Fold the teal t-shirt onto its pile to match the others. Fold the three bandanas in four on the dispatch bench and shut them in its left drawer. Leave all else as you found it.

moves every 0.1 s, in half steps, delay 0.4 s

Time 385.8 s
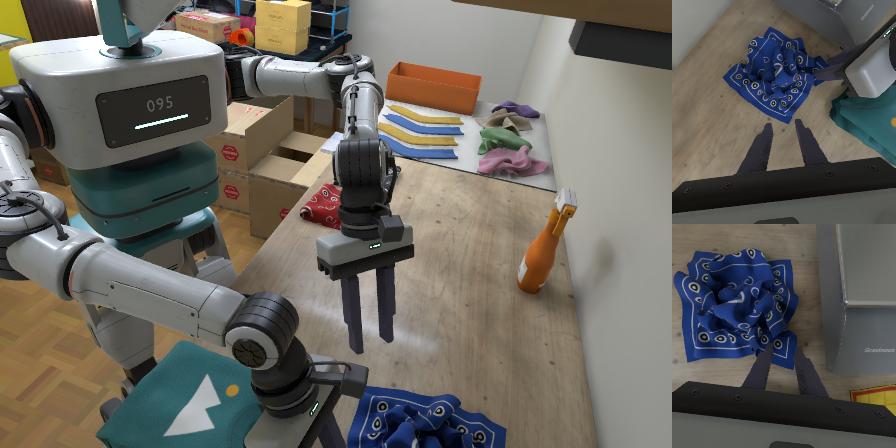C536 R513650311536591481454500411037e418582349 L524628354516594470411500454040e512563450

R498512501
hold
hold
hold
R500512500501500502491
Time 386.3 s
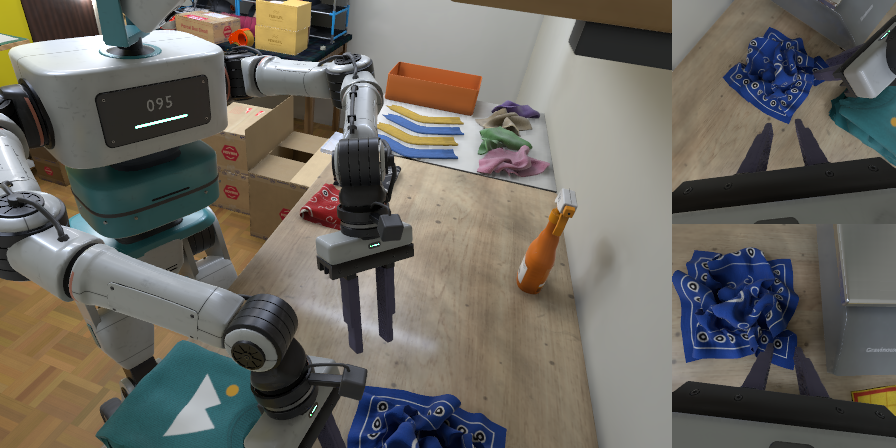C536 R513650311537591481454500411036e418583349 L524628354516594470411500454040e512563450

hold
hold
hold
R498512501501500502491
hold
R498512501501500502491
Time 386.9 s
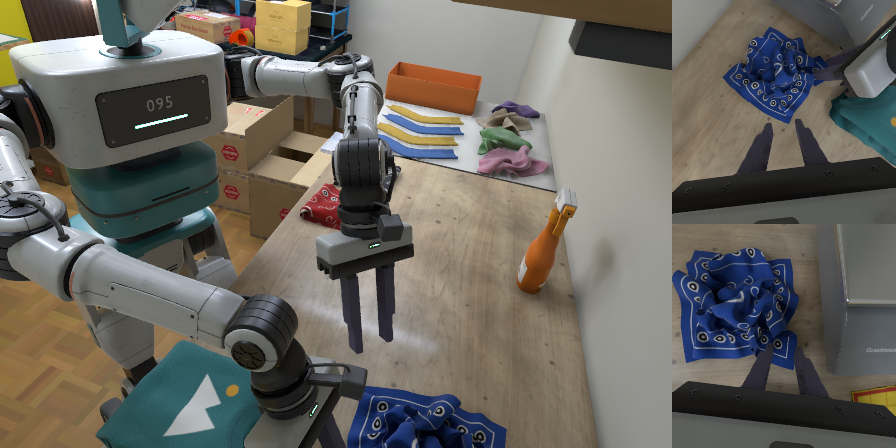C536 R513650311537591481454500411037e418583349 L524628354516594470411500454040e512563450

hold
R497512499501500502495
hold
R497512499500502500497
hold
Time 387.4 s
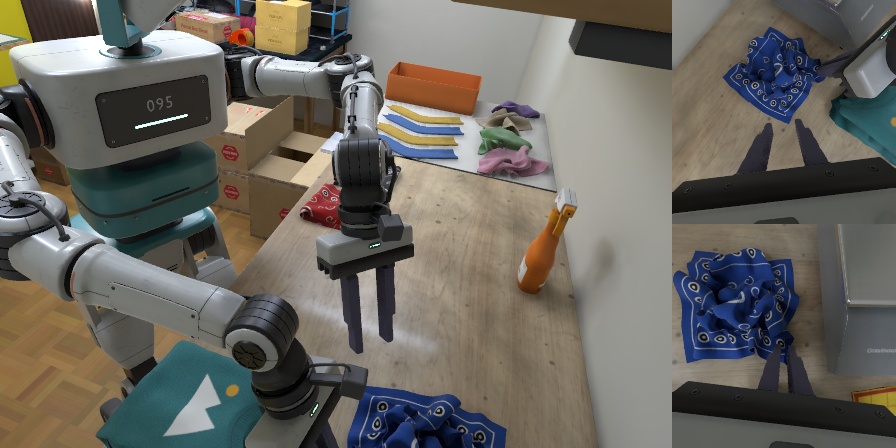C536 R513650311537591481455500411012e418583349 L524628354516594470411500454040e512563450

R497512499501500502500
hold
R497514499501500502497
hold
hold
